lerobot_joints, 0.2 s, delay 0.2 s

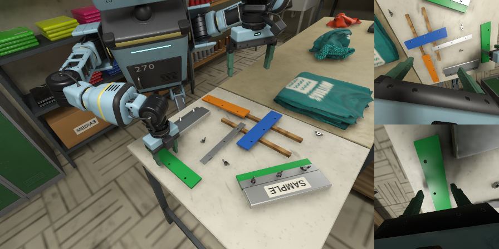R joints 121 11 -97 75 91 -83 32, 570 -29 35, 0 0 -100, -52 86 0, 67. L joints 151 49 -97 95 111 -103 47, 511 282 280, 1 -1 -100, 0 -100 1, 110. Torso joints 338. Base. Camera 1019 5 566, -74 9 -67, 21 97 -11
{"right_j1.pos": 120.9, "right_j2.pos": 11.3, "right_j3.pos": -97.2, "right_j4.pos": 74.9, "right_j5.pos": 90.9, "right_j6.pos": -82.8, "right_j7.pos": 32.5, "right_grip.pos": 61, "left_j1.pos": 151.4, "left_j2.pos": 48.6, "left_j3.pos": -97.3, "left_j4.pos": 94.7, "left_j5.pos": 110.9, "left_j6.pos": -102.8, "left_j7.pos": 47.2, "left_grip.pos": 100, "t1.pos": 338.3, "forward.pos": 0.0, "left.pos": 0.0, "turn_left.pos": 0.0}

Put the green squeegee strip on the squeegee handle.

{"right_j1.pos": 117.8, "right_j2.pos": 9.5, "right_j3.pos": -97.9, "right_j4.pos": 70.7, "right_j5.pos": 88.9, "right_j6.pos": -80.7, "right_j7.pos": 30.4, "right_grip.pos": 60, "left_j1.pos": 151.3, "left_j2.pos": 48.5, "left_j3.pos": -97.4, "left_j4.pos": 94.3, "left_j5.pos": 110.8, "left_j6.pos": -102.8, "left_j7.pos": 47.0, "left_grip.pos": 100, "t1.pos": 338.2, "forward.pos": 0.1, "left.pos": 0.1, "turn_left.pos": 0.0}
